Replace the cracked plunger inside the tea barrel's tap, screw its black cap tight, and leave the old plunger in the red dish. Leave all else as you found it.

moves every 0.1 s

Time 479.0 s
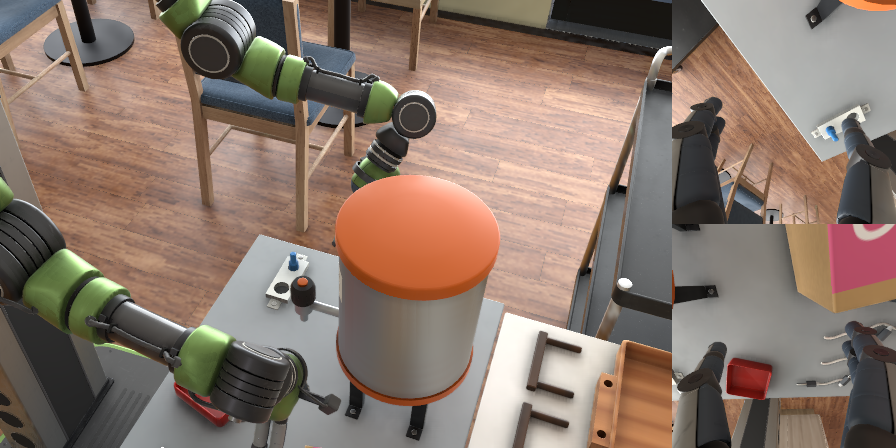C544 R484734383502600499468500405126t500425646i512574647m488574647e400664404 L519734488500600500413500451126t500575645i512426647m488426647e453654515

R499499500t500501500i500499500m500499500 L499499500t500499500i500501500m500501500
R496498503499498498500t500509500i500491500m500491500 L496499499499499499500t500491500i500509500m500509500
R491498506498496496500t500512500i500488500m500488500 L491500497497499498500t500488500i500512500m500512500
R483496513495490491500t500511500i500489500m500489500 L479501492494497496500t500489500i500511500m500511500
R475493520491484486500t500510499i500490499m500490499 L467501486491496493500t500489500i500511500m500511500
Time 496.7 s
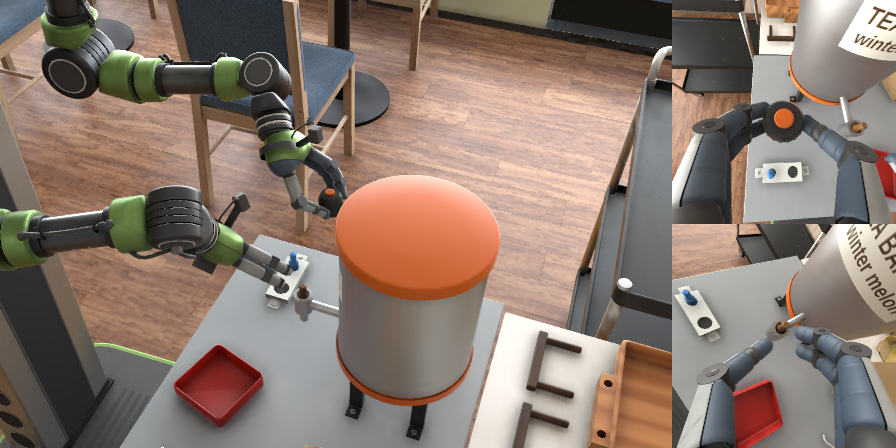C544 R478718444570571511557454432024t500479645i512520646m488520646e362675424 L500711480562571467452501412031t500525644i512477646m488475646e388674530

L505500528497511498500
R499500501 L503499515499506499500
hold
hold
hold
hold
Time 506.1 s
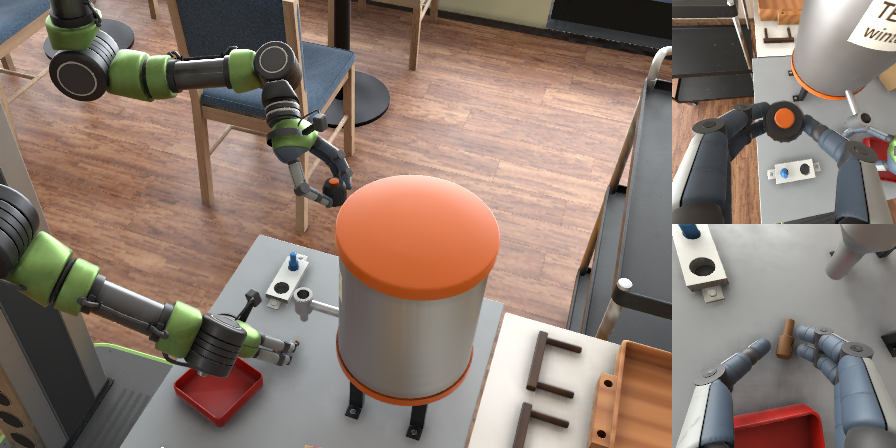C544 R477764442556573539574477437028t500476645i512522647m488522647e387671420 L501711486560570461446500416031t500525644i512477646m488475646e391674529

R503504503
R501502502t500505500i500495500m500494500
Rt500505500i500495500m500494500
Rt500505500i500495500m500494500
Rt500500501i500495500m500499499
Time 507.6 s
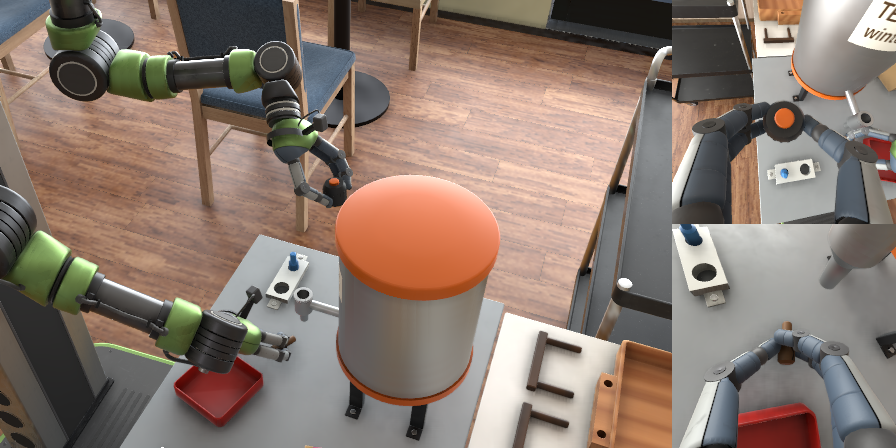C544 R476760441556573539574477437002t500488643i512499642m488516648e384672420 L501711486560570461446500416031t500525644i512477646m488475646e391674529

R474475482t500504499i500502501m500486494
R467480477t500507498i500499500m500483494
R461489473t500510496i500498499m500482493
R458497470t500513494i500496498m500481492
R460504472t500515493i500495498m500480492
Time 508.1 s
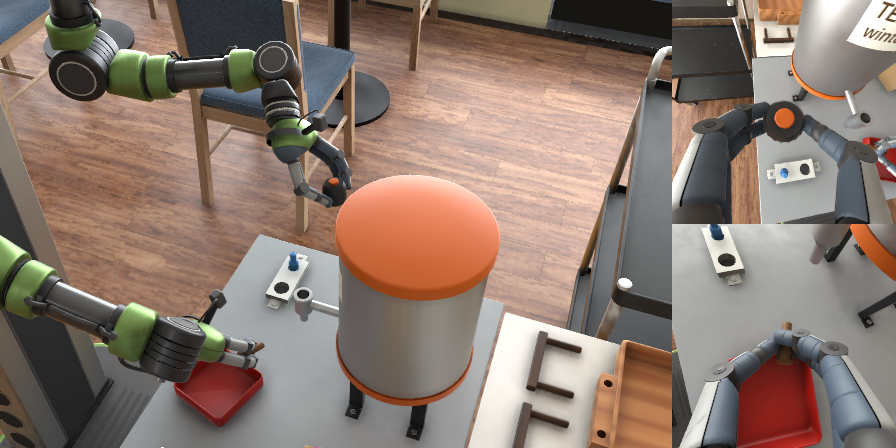C544 R462753431556573539574477437002t500487644i512498642m488515647e367674422 L501711486560570461446500416031t500525644i512477646m488475646e391674529

R465507476t500517492i500495497m500479490
R474509482t500517492i500495497m500477490
R482508488t500517492i500494497m500476489
R490506493t500511495i500499500m500481492
R495503497499500501500t500505499i500504503m500486495
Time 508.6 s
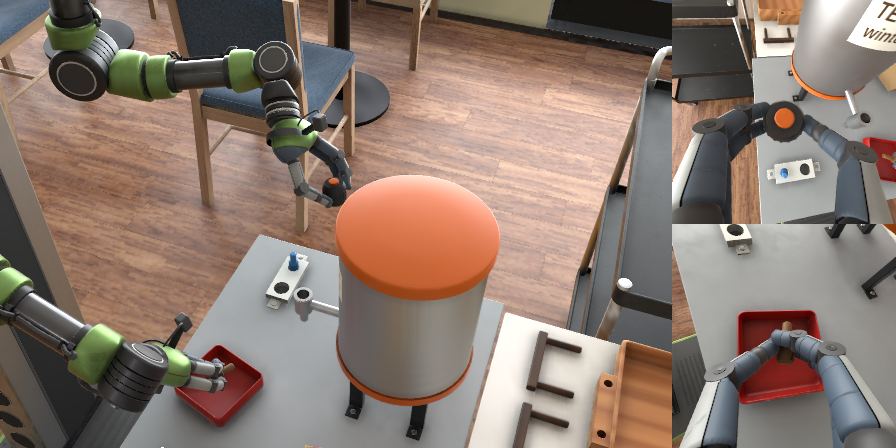C544 R451756423556573539574477437001t500488644i512496641m488515647e362675423 L501711486560570461446500416031t500525644i512477646m488475646e391674529

Ri500504502
hold
Rt500507497
hold
R500500501501503500500
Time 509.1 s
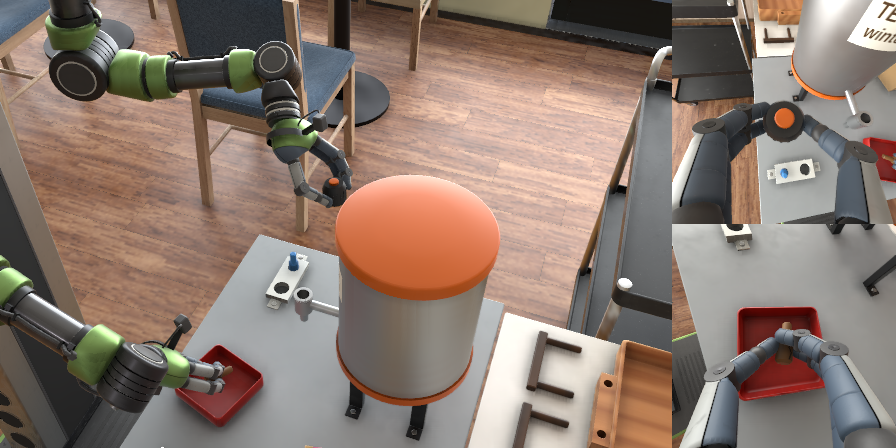C544 R451757423556574538574477437004t500486645i512499643m488515647e362675423 L501711486560570461446500416031t500525644i512477646m488475646e391674529

R501501501501506500500
R503504501502512501500t500509497i500499500
R505506501503519501500t500511496i500497499m500484494
R507508502505524501500t500513495i500496498m500482493
R508509502505526501500t500509496i500499499m500484493
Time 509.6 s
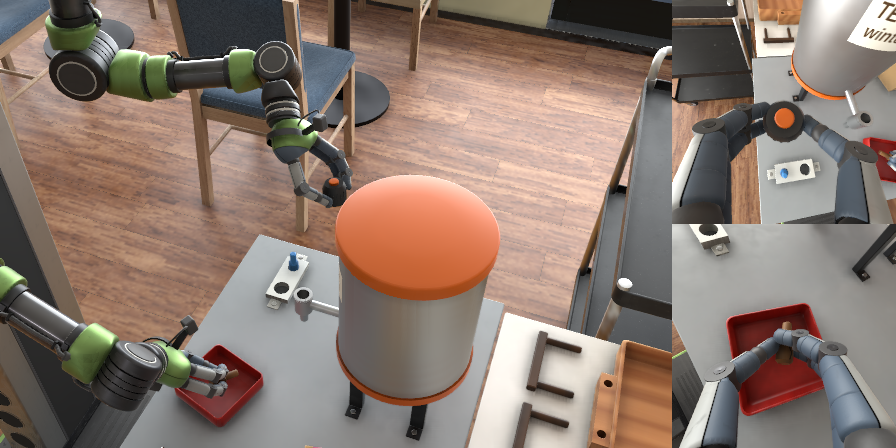C544 R453759423562573529559480422002t500487645i512498643m488515647e359675425 L501711486560570461446500416031t500525644i512477646m488475646e391674529

R507510502504522501500t500506498i500502501m500486495
R504512501503516501500t500508497i500501500m500484494
R502510500502509501500t500507497i500501500m500486494
R501508500t500506498m500487495
Rt500503499m500494498
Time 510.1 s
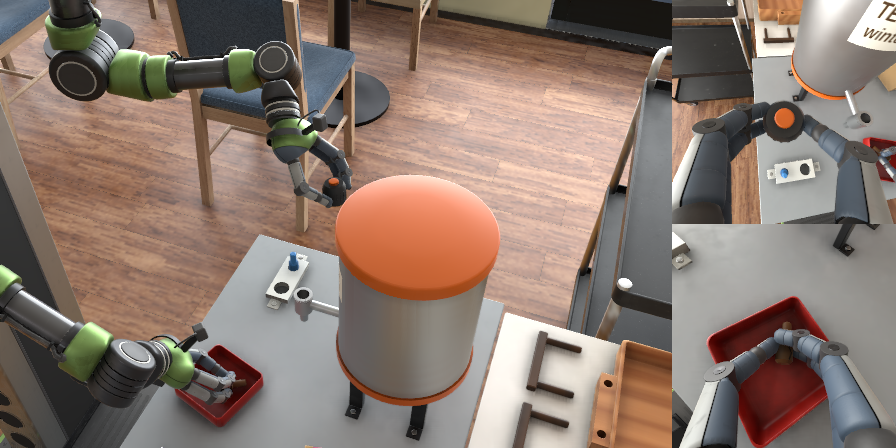C544 R455763423566573517540485410003t500486645i512499643m488515647e358674425 L501711486560570461446500416031t500525644i512477646m488475646e391674529

Rt500501500m500501500
Rt500499500i500502500m500502500
Rt500497500i500503501m500503500
Rt500496500i500505501m500504500
Rt500493500i500515502m500506500
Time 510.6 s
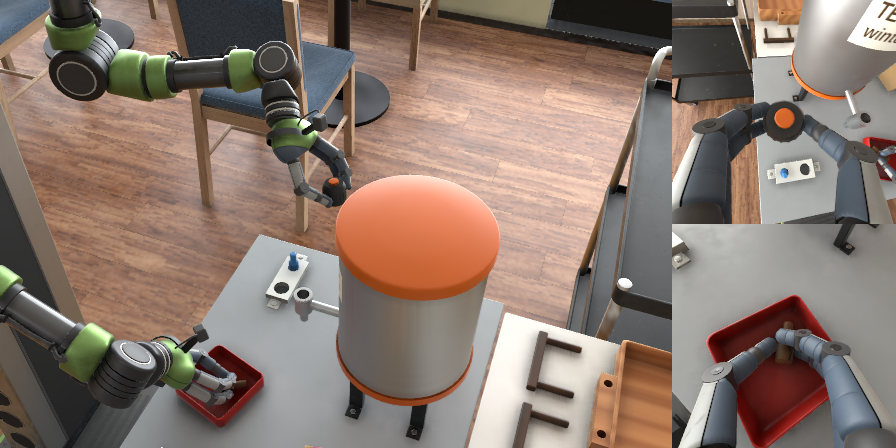C544 R455764423566573517540485410009t500483645i512501643m488518647e358675425 L501711486560570461446500416031t500525644i512477646m488475646e391674529

Rt500495500i500521503
Rt500498500i500522503m500501499
Ri500517502
Ri500504501m500498499
Ri500497501m500499500
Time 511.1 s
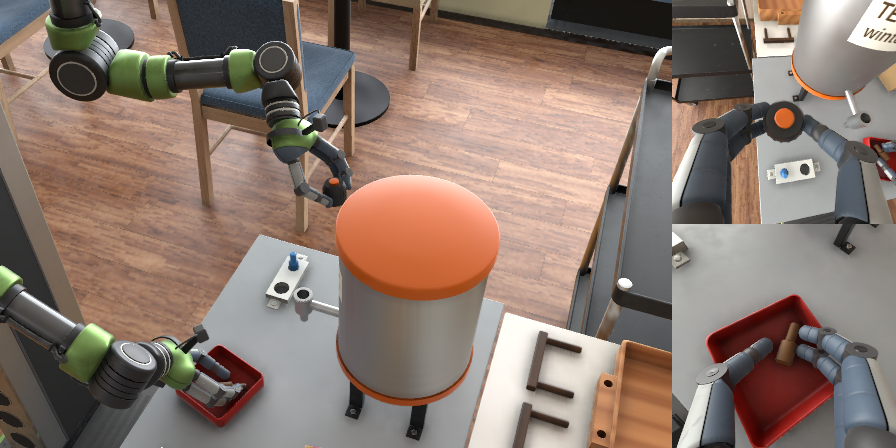C544 R455764423566573517540485410027t500479645i512525646m488521646e358675425 L501711486560570461446500416031t500525644i512477646m488475646e391674529

hold
hold
hold
hold
hold
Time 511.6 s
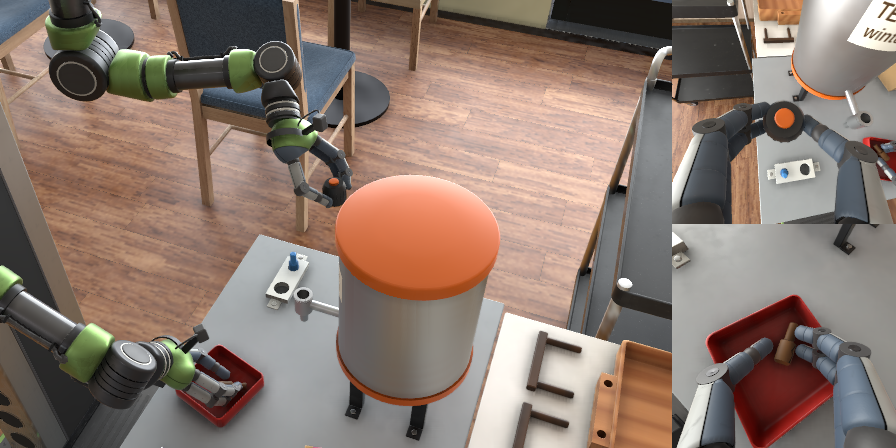C544 R455764423566573517540485410024t500479645i512520647m488520647e358675425 L501711486560570461446500416031t500525644i512477646m488475646e391674529

hold
hold
hold
hold
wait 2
R499498501
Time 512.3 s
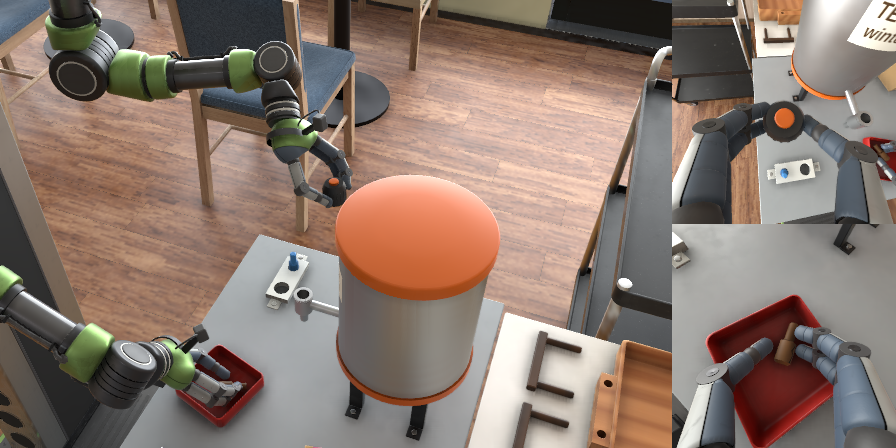C544 R455764423566573517540485410024t500479645i512520647m488520647e358675425 L501711486560570461446500416031t500525644i512477646m488475646e391674529

R499494501
R499487501
R500479503500499499500
R503472511499497498500
R506468522498494498500
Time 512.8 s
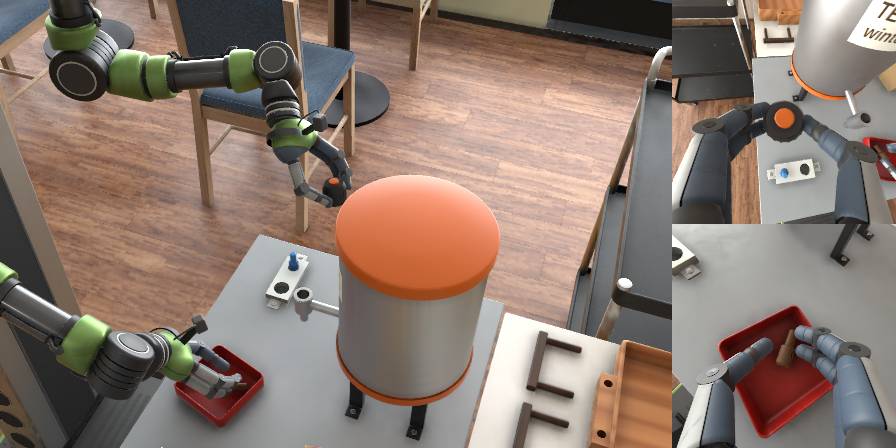C544 R456757424566573518541485410024t500479645i512520647m488520647e355674426 L501711485560570461446500416031t500525644i512477646m488475646e391674529

R511469536496489497500
R515474548495485496500
R517482558494482495500
R517489564493481495500
R516495567492481495500
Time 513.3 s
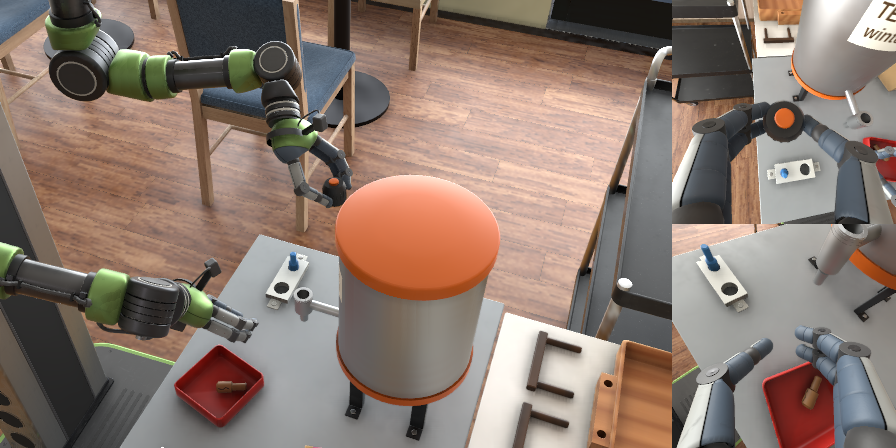C544 R462747446565571526558475423024t500479645i512520647m488520647e355674424 L501711486560570461446500416031t500525644i512477646m488475646e391674529

R516498569491481495500
R515501570491482495500
R514502569491483495500
R512502564491484495500
R510502555492486495500
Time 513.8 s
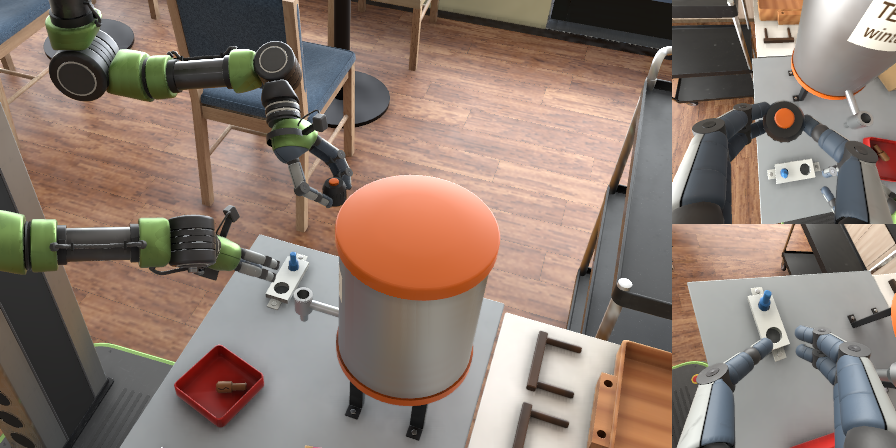C544 R469748476563571533574460445024t500479645i512520647m488520647e368674426 L501711486560570461446500416031t500525644i512477646m488475646e391674529

R507501541494490496500
R504501528497494498500
R502500515499497499500
hold
R499499501500499500500
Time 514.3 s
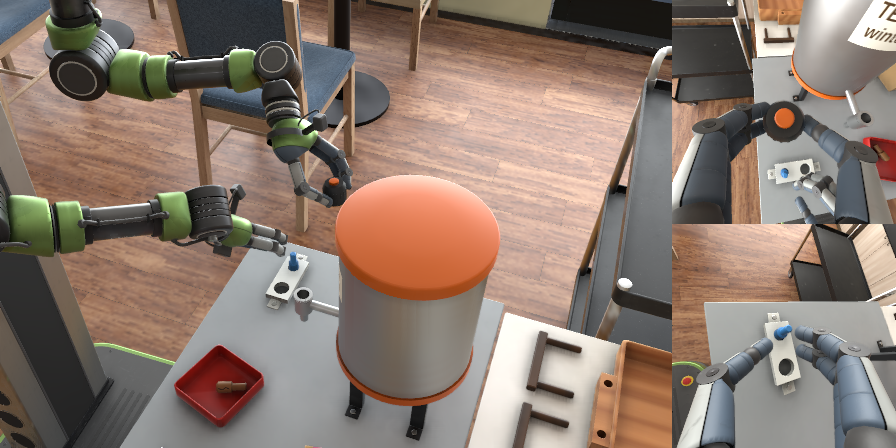C544 R472748489562570535577454455024t500479645i512520647m488520647e375673430 L501711486560570461446500416031t500525644i512477646m488475646e391674529

hold
R499499499
hold
R501501500
R502503501
R506506503
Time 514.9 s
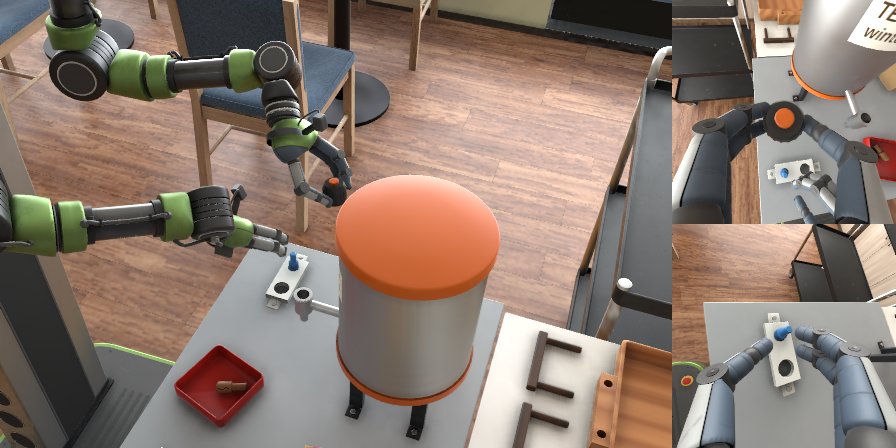C544 R472749489562570535577455456024t500479645i512520647m488520647e376673430 L501711486560570461446500416031t500525644i512477646m488475646e391674529

R509510505
R512512507
R513515507
R514514507
R512513506499500500500t500503500i500495500m500496500
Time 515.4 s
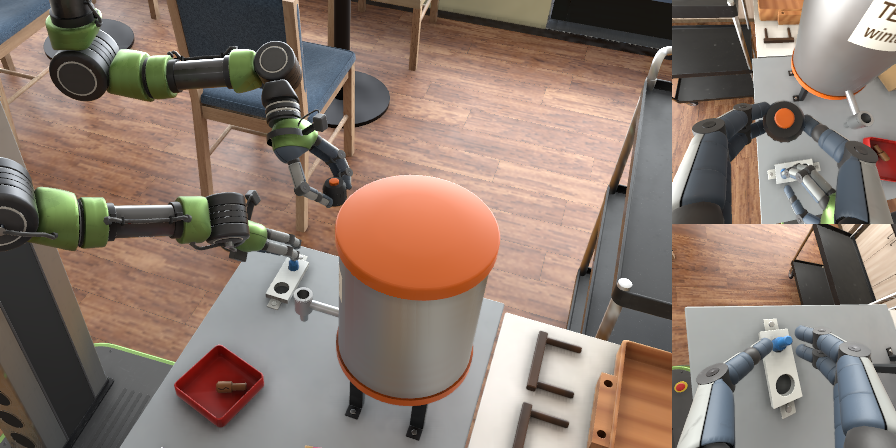C544 R478755492562570535577455456024t500479645i512520647m488520647e384671434 L501711486560570461446500416031t500525644i512477646m488475646e391674529

R508509505t500504500i500494500m500495500
R505506503t500504500i500494500m500495500
Rt500504501i500494500m500495500 Lt500471489m500530486
Rt500504501i500494500m500495500
R499499500t500505500i500494500m500495500
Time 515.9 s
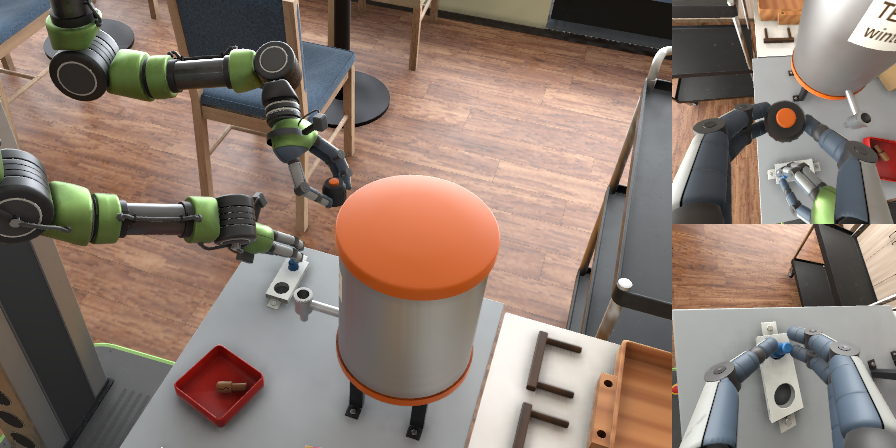C544 R480757493562571535577454456009t500485646i512511647m488513647e389669436 L501711486560570461446500416031t500526645i512478645m488476645e391674529

Rt500506500i500494500m500495500
Rt500506500i500494500m500495500
Rt500506498i500496498m500495498 Lt500469487m500528487
Rt500513493i500491495m500488494
Rt500520488i500486492m500482491
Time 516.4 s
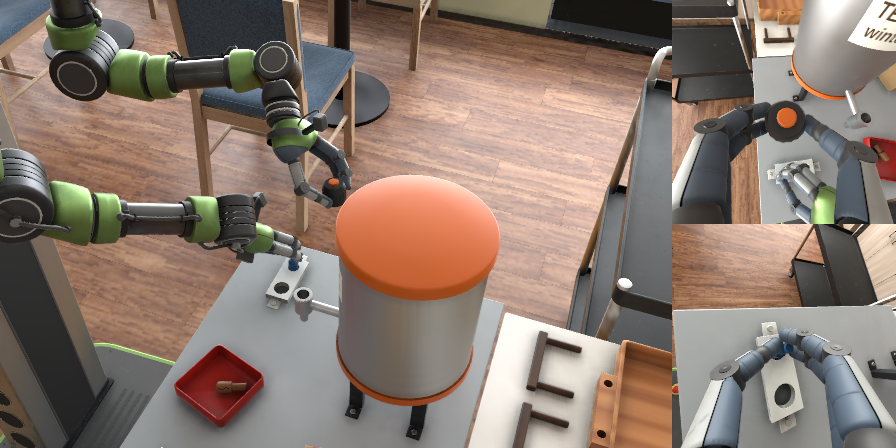C544 R480757493562571535577454456000t500491645i512502644m488512647e389669436 L501711486560570461446500416031t500526645i512479645m488477645e391674529

R499497499t500519488i500488493m500480490
R499493499t500518490i500490495m500477489
R499487497t500517491
R499479493501500499500
R498471484501501498500
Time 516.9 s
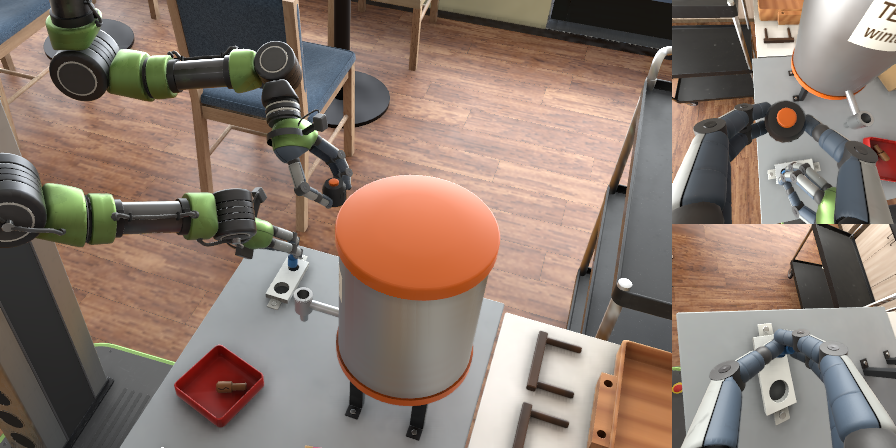C544 R481752491562570535577454456000t500493643i512498643m488512647e387670435 L501711486560570461446500416031t500526645i512479645m488477645e391674529

R498462475501502496500
R499455464501504495500
R499450457501505495500
R502448452500506496500
R505448451499508497500
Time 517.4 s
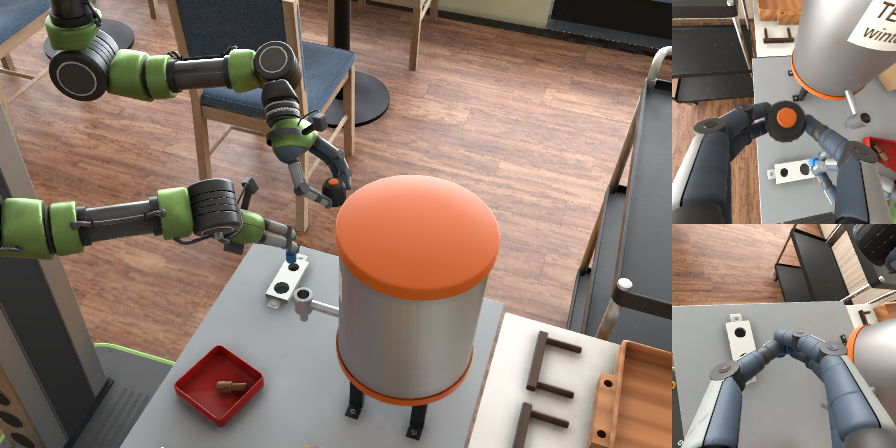C544 R481732474568566531571450451000t500493643i512498643m488512647e374674427 L501711486560570461446500416031t500526645i512479645m488477645e391674529

R509453449498509499500t500516492m500476488
R512460447496511500500
R513471448494511501500
R512481452494510502500
R509490462495508502500
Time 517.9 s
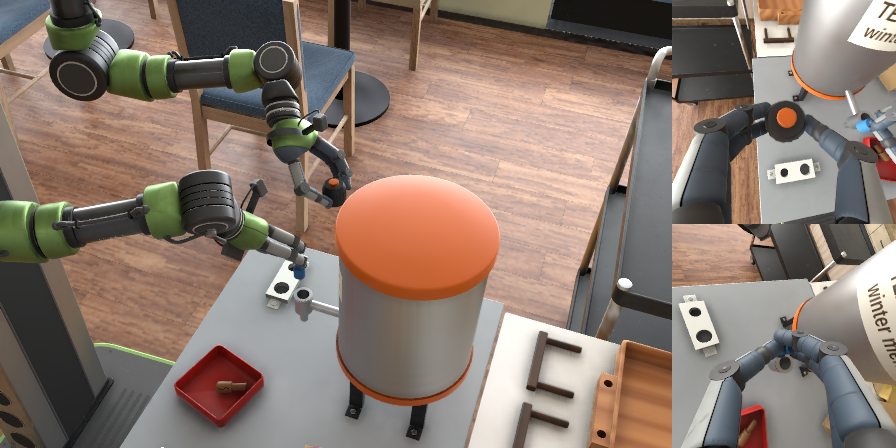C544 R486718452571569517564448444000t500492644i512498643m488512647e372674425 L501711486560570461446500416031t500526645i512479645m488477645e391674529

R506496473496506502500
R502499485
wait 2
R499500500
Lt500468487i500522492m500527488
Rt500519490i500489494m500473486
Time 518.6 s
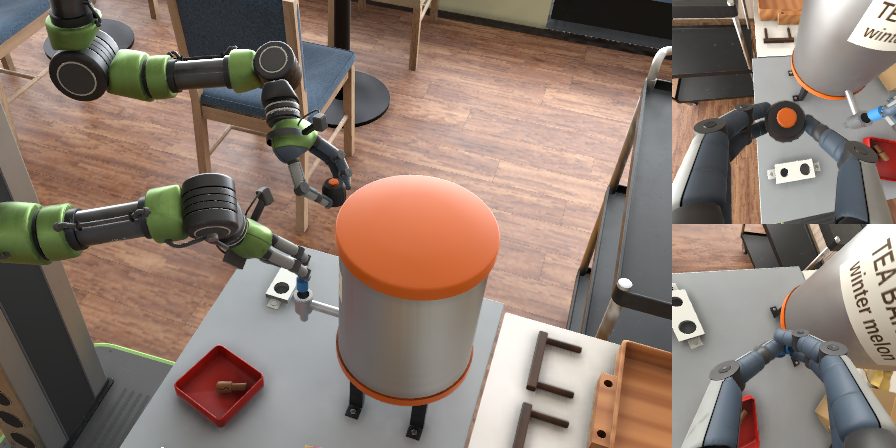C544 R488717446570570512562447443000t500492644i512498643m488512647e373674425 L501711486560570461446500416031t500526645i512479645m488476645e391674529

R499501500t500523487i500486492m500469483
R499502500500500499500t500524486i500486491m500469482
R498505500500501498500
R498507500501501498500m500469482
R498510500501500498500
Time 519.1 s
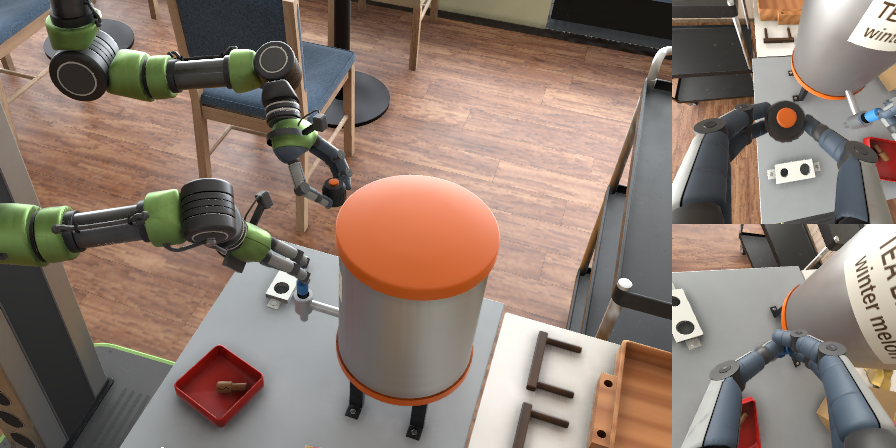C544 R487720446572569512561446442000t500492644i512496642m488512647e372674425 L501711486560570461446500416031t500526645i512479645m488476645e391674529

R499513500
R499516500500500499500
R499517500
R498519500
R499520500
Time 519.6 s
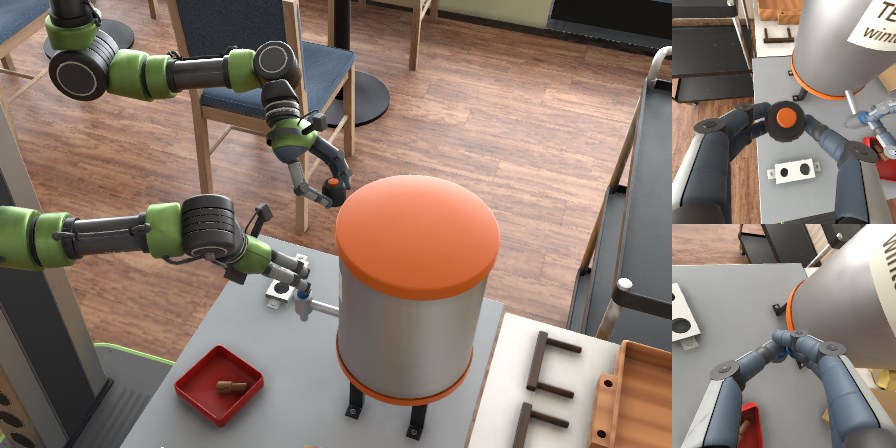C544 R487726446573568512560445442000t500493643i512496642m488512647e371674425 L501711486560570461446500416031t500526645i512479645m488476645e391674529

R499517500
R499512500t500523487m500468481
R498509500
hold
Rt500525484m500471486
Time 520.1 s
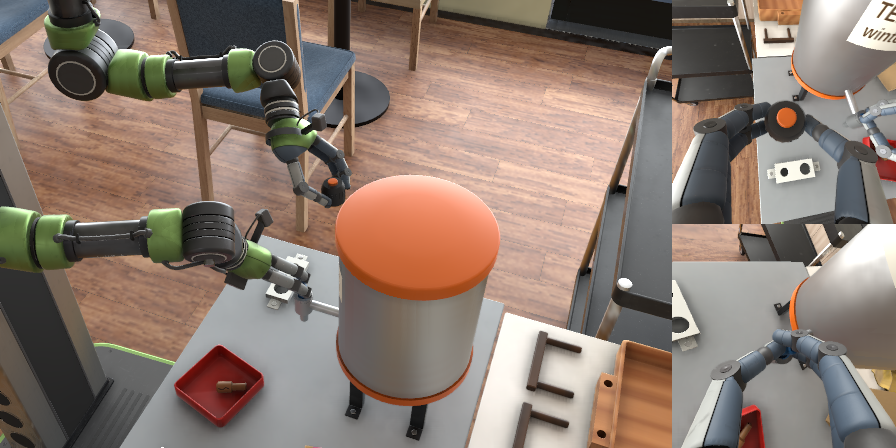C544 R488729447573567512560445442000t500495642i512497642m488513647e372674425 L501711486560570461446500416031t500526645i512479645m488476645e391674529

hold
hold
R499504498t500518490i500489494m500476490
R499502498t500506497i500496498m500491497
R499501498t500498500i500501500m500500499
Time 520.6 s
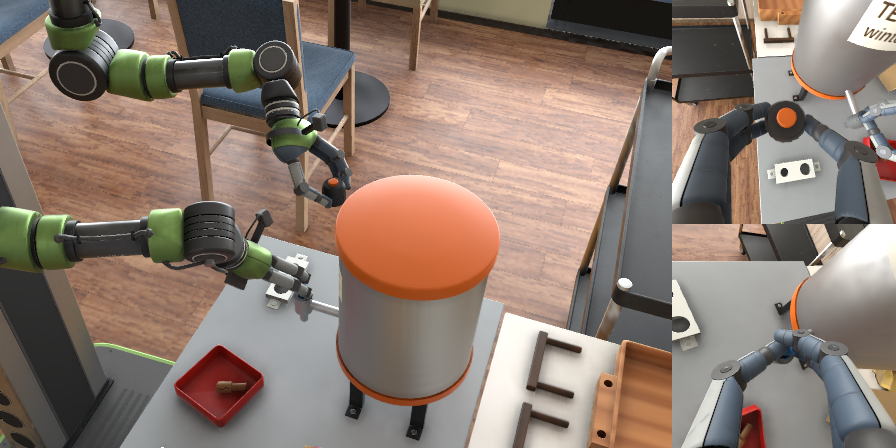C544 R487729447573568512560445442000t500496642i512499643m488515648e372674425 L501711486560570461446500416031t500526645i512479645m488476645e391674529

R499500498t500497500i500501500m500501499
R499499499t500496500i500502499m500502499
R498498499t500495501i500503500m500503500
R498496499t500489503i500515503m500507499
R497492499t500488503i500517504m500505499 L498499499
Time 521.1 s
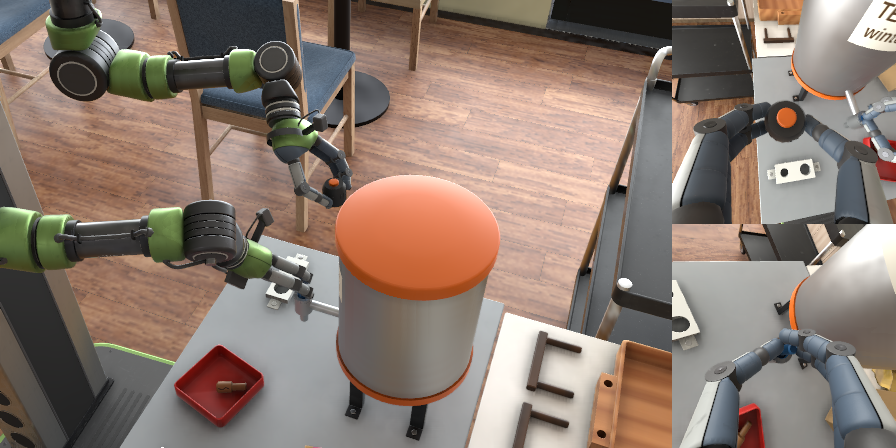C544 R488728446572568512560446442008t500489642i512507644m488521647e372674425 L501711486560570461446500416031t500526645i512479645m488476645e391674529

R494486496t500488503i500515503m500501499 L497498494501498500500
R490482492500502500500t500489503i500509502 L495498486502495501500
R484478482501504499500t500494502 L492497472504489502500
R478479472501506499500t500499501 L488497460505485502500
R473482460501509499500m500499500 L484495449504481501500
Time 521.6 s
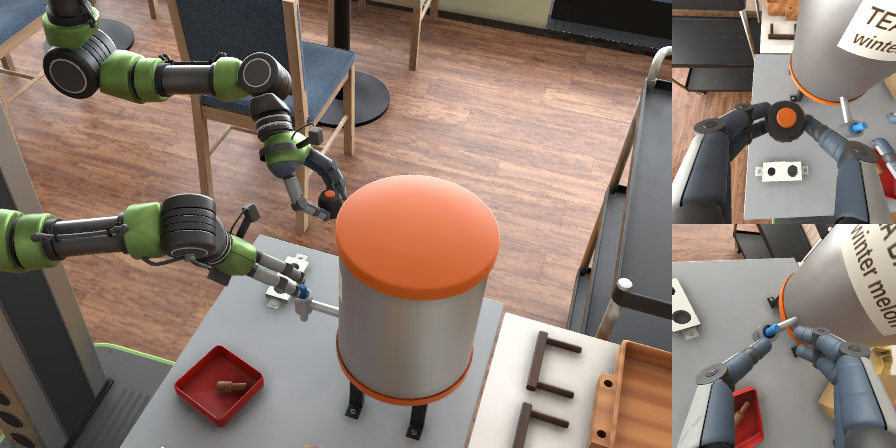C544 R482720439573567509557446438025t500478646i512519646m488521647e366674424 L499711475563573473458503409031t500526645i512479645m488476645e389674530

R469488451500511499500 L481495443502479500500t500468486m500527489
R467495446500513500500 L479496442500479499500
R467500444499514500500 L479499444498480498500
R470503448499514501500 L480503450496483497500
R473504455499513501500 L482506457495486496500
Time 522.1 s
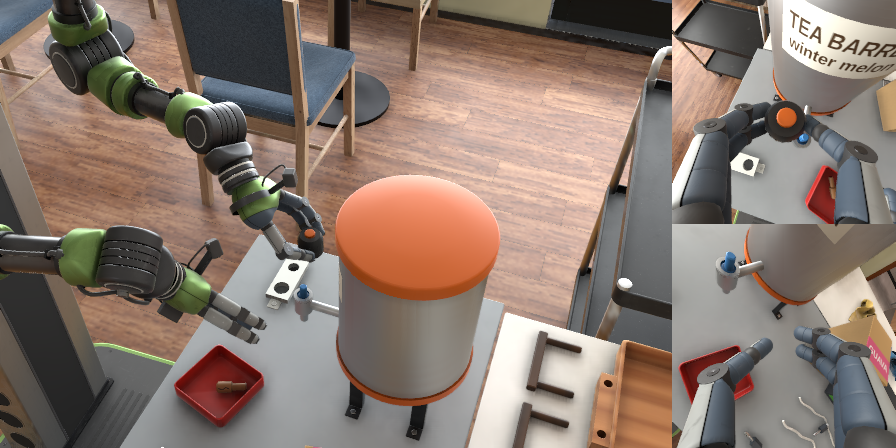C544 R468719415573568494544446428024t500479646i512519646m488520647e352674426 L491711452570571494487503401031t500526645i512479646m488476645e391674533

R480504467499510501500 L486507469495490497500
R486502478499507500500 L490506480497494498500
R492501489 L494504490498497499500
hold
hold
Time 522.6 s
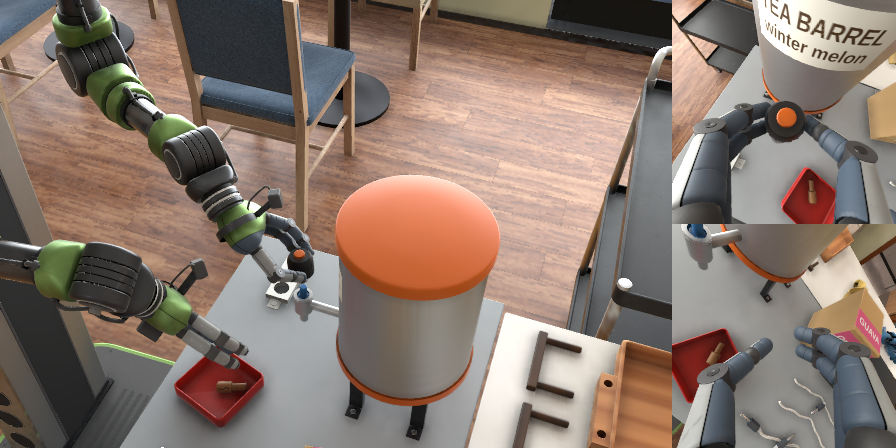C544 R463720407573568488539446426024t500479646i512519646m488520647e348674428 L488713444572569496495500400031t500526645i512479646m488476645e394675531

R499500500
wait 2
L500502501500500501500
L500506501
L500512502500500503500
L500518502500500504500
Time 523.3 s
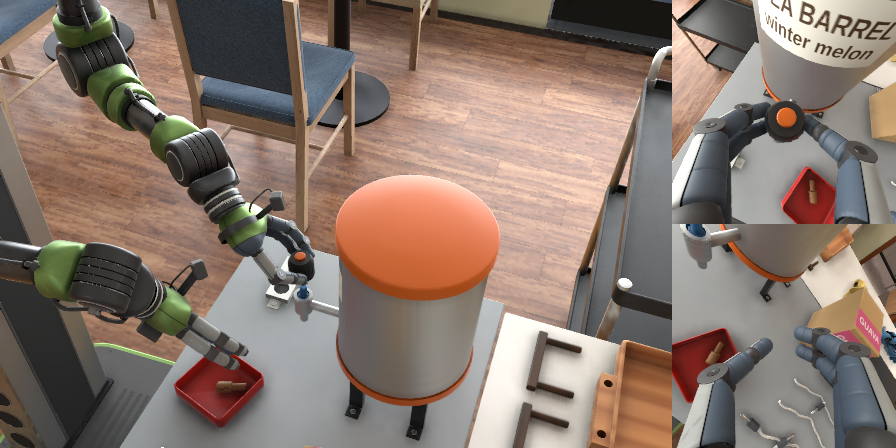C544 R463720407573568488539446426024t500479646i512519646m488520647e348674428 L488715445571571496495500400031t500526645i512479646m488476645e394675531

L500522503500500504500
L500524502500500504500
L500524502
L500523502500501502500
L499519502500506501500
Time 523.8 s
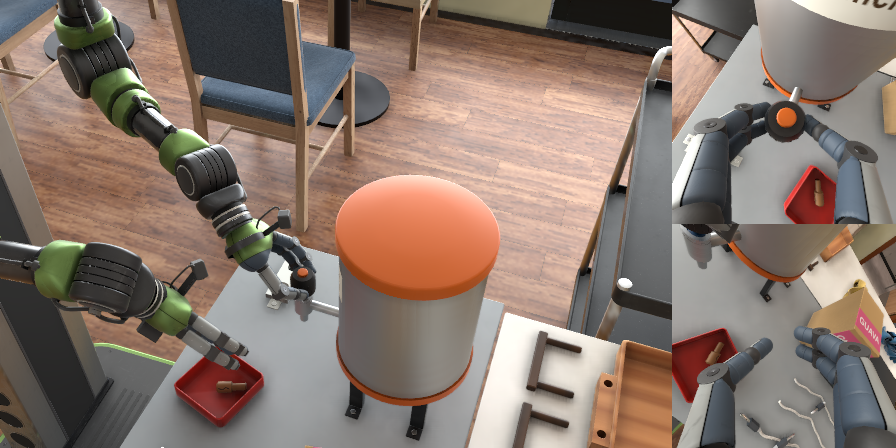C544 R463720407572568488539446426024t500479646i512519646m488520647e348674428 L488726445567574496495500400031t500526645i512479646m488476645e395675530

L499513502500513500500
L499507502500521500500
L500504503500529500500
L500503503500533500500
L501503503500534500500m500526490
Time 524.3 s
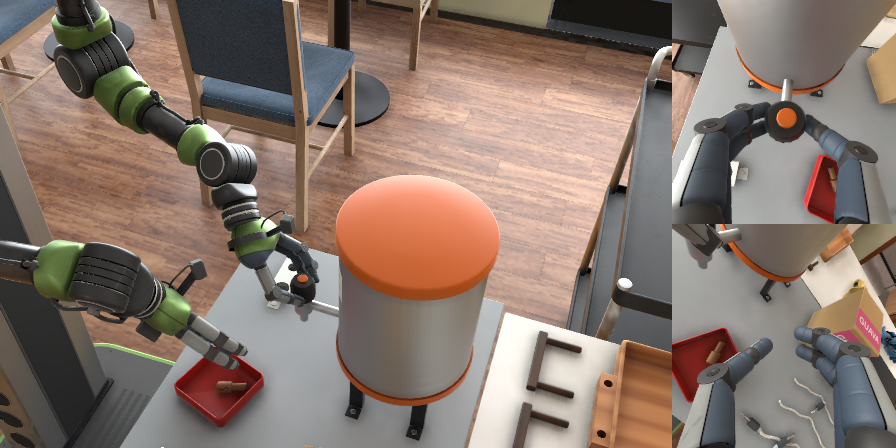C544 R463720407573568488539446426024t500479646i512519646m488520647e348673428 L488729445562574475463500407031t500526645i512479645m488476645e394674530

L500502503500528500500
L500502502500520500500t500475490i500517494m500520493
L500501501500511500500t500491498i500506499m500507499
Lt500501500i500499500m500499500
L499500501t500502500i500498500m500498500
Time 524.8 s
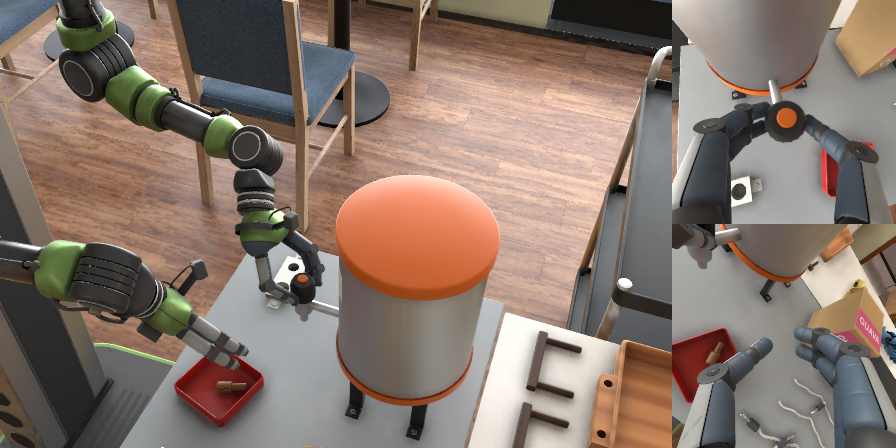C544 R463720407573568488539446426024t500479646i512519646m488520647e348674428 L488729445553574458439500421034t500528645i512478646m488475646e397675528

hold
hold
hold
R499499501
L500499499
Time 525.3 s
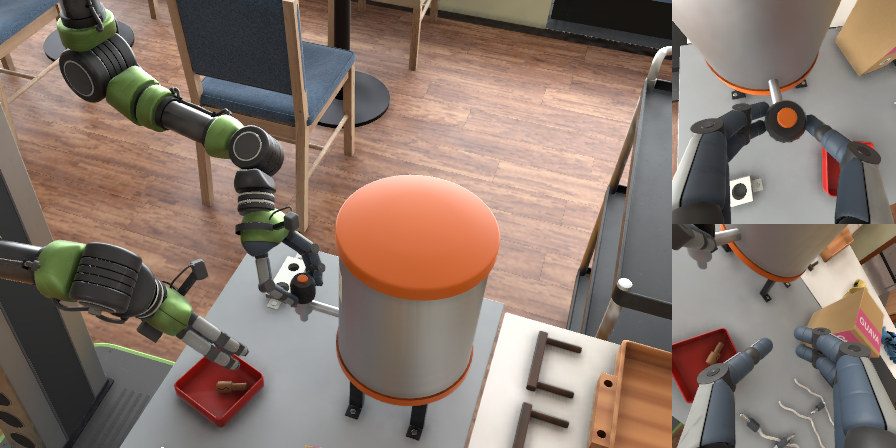C544 R463720407572568488539446426024t500479646i512519646m488520647e348674428 L488729446553574459439500421037t500529645i512476646m488474646e397675528

L503498489498498498500
L508498481496496495500
L518498494496494495500t500499500
L523498513498494497500m500505499
L504499520499493499500i500497500
